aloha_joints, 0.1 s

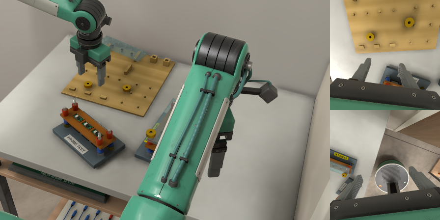R joints 49 5 -50 89 43 -115 58, 578 11 301, 0 0 -100, 0 -100 0, 110. L joints -16 62 -11 109 52 -78 70, 363 491 110, -4 5 -100, 72 -69 -6, 65. Torso joints 856. Base. Camera 384 -530 917, 14 72 -68, 99 -15 5
[-0.284, 1.089, -0.195, 1.910, 0.906, -1.354, 1.217, 0.59, 0.860, 0.092, -0.876, 1.556, 0.756, -2.014, 1.007, 1.00, 0.856, 0.000, 0.000, 0.000]

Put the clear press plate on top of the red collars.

[-0.189, 1.131, -0.270, 1.783, 0.945, -1.300, 0.860, 0.59, 0.859, 0.092, -0.876, 1.557, 0.756, -2.015, 1.007, 1.00, 0.856, 0.000, 0.000, 0.000]
